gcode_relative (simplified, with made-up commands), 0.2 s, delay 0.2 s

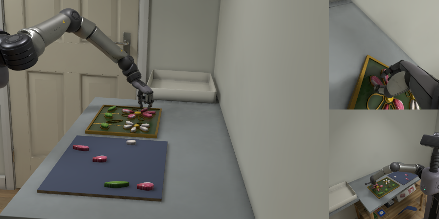R 531 -396 33, 0 1 -100, -9 -100 -1, 12, tips 12 21 104, 13 57 105, 5 36 60, -8 34 53. Base. Camera -894 -1115 520, 87 38 -30, 42 -91 5

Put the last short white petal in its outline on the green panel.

G91 G1 X-33.8 Y-13.0 Z5.3 A-0.1 B0.0 C-5.1 S20.0
M100 (middle) 0.0 0.0 1.1
M100 (ring) 0.0 0.0 1.1
